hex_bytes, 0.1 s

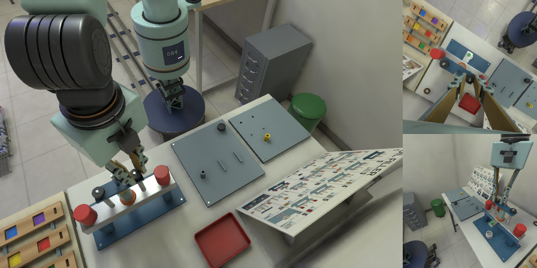R -162 517 236, 0 100 0, 58 0 82, 25. Base. Camera 764, 0 83 56, 100 0 0

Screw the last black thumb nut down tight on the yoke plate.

802805800800800800CC4800800800
